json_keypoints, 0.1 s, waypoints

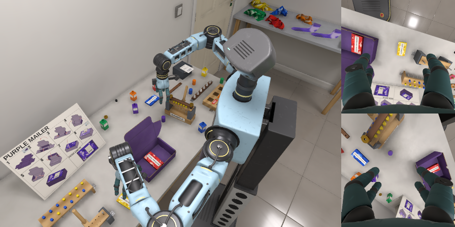R 448 -156 281, 0 1 -100, -62 78 0, 76, tips 19 -46 131, 19 46 131, -19 46 131, -19 -47 131. L 377 333 240, 0 0 -100, 0 100 0, 112, tips 19 66 131, 19 -66 131, -19 -66 131, -19 66 131. Base. Camera 76 629 1117, 25 -61 -75, -92 -40 2
{"right": {"points": [447.7, -156.8, 401.1, 477.9, -193.7, 280.9, 418.2, -118.1, 281.3], "thumb": [18.7, -46.2, 130.8], "index": [18.6, 46.3, 131.0], "middle": [-18.6, 45.9, 131.1], "ring": [-18.6, -46.9, 131.1]}, "left": {"points": [376.0, 333.5, 359.9, 376.6, 399.1, 239.8, 376.5, 267.4, 240.0], "thumb": [18.6, 66.4, 131.3], "index": [18.6, -65.6, 131.2], "middle": [-18.6, -65.8, 131.2], "ring": [-18.6, 65.8, 131.4]}, "base": [0.0, 0.0, 0.000]}

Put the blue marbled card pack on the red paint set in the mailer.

{"right": {"points": [468.9, -267.3, 371.1, 510.0, -293.2, 251.2, 428.3, -241.4, 251.0], "thumb": [18.7, -46.4, 130.8], "index": [18.6, 46.6, 130.9], "middle": [-18.6, 46.3, 131.1], "ring": [-18.6, -47.3, 130.7]}, "left": {"points": [375.7, 333.8, 360.0, 376.4, 399.6, 240.0, 376.3, 268.0, 239.9], "thumb": [18.6, 65.3, 131.3], "index": [18.6, -65.6, 131.5], "middle": [-18.6, -65.9, 131.6], "ring": [-18.6, 65.8, 131.7]}, "base": [0.2, -0.3, 0.000]}
